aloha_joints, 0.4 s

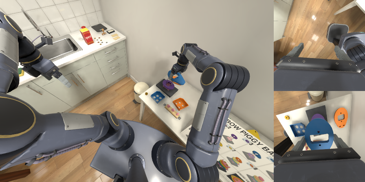R joints -24 55 -16 58 -7 73 -37, 602 -78 204, 0 -1 -100, 80 -59 0, 94. L joints 49 -23 -4 96 -14 91 -55, 150 470 411, 0 0 -100, 0 -100 0, 110. Torso joints 591. Base. Camera 37 26 750, 49 20 -85, 37 -93 0
[0.851, -0.410, -0.077, 1.670, -0.238, 1.595, -0.966, 1.00, -0.421, 0.968, -0.287, 1.013, -0.114, 1.271, -0.652, 0.85, 0.591, 0.000, 0.000, 0.000]

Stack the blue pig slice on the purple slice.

[0.851, -0.410, -0.078, 1.671, -0.238, 1.595, -0.967, 1.00, -0.409, 1.021, -0.247, 0.956, -0.130, 1.271, -0.773, 0.76, 0.591, 0.000, 0.000, 0.000]
